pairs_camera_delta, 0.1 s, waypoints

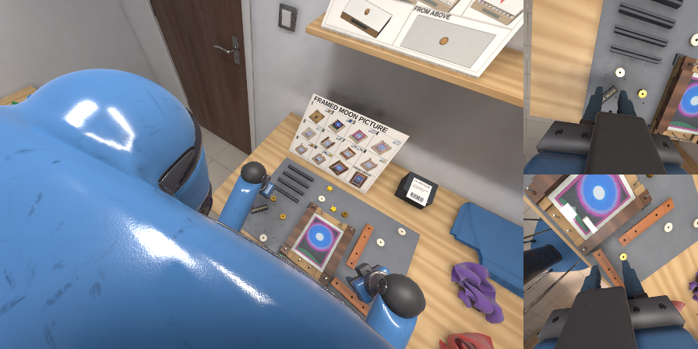R 290 311 614, 7 33 94, 89 -45 9, 41. L 9 72 817, 15 33 93, 83 46 -30, 30. Base. Camera 862, 0 -51 -86

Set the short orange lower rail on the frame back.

R: position x=+35 y=+82 z=+21 rotation rx=-10.5 ry=-9.9 rz=-14.1 | L: position x=+0 y=-1 z=+0 | base forward=+0 left=+0 turn_left=+0.0
